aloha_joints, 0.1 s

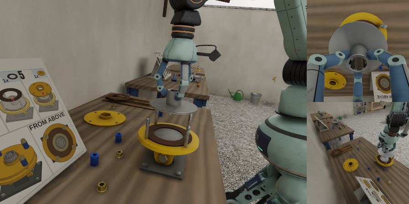R joints -35 25 89 -5 60 -20, 427 298 1029, -1 -1 -100, 55 84 -2, 36, tips 0 -26 146, 22 14 145, -23 14 146. Torso joints 279. Base. Camera 379 809 1145, 20 -94 -28, -97 -24 11
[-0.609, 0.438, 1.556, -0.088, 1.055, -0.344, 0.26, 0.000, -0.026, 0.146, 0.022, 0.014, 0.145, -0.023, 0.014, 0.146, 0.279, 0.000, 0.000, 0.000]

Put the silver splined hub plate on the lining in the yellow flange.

[-0.625, 0.459, 1.537, -0.083, 1.049, -0.374, 0.15, 0.000, 0.006, 0.127, -0.013, -0.008, 0.118, 0.014, -0.009, 0.117, 0.279, 0.000, 0.000, 0.000]
